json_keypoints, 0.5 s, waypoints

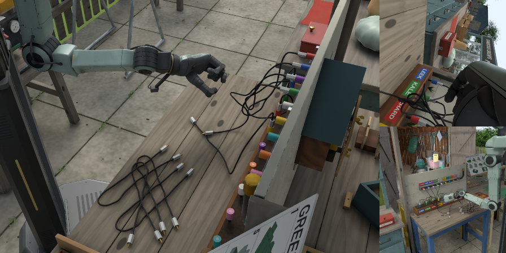R 569 -199 188, 64 -65 -40, 71 70 0, 26, tips 22 24 128, 22 87 130, 8 52 90, -13 48 80. Base. Camera 163 -1175 980, 21 70 -68, 96 -29 0
{"arm": {"points": [492.1, -121.0, 235.7, 553.0, -215.7, 187.9, 586.0, -183.1, 187.9], "thumb": [21.9, 24.4, 128.3], "index": [22.1, 87.4, 130.3], "middle": [8.1, 52.3, 89.8], "ring": [-13.4, 48.3, 79.8]}, "base": [0.0, 0.0, 0.000]}

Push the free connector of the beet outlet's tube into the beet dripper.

{"arm": {"points": [445.5, -149.0, 239.2, 498.3, -223.8, 158.2, 523.0, -184.8, 151.6], "thumb": [22.0, 23.8, 128.3], "index": [21.7, 87.5, 130.3], "middle": [8.1, 51.9, 90.1], "ring": [-13.4, 48.3, 79.9]}, "base": [0.1, 0.0, 0.000]}
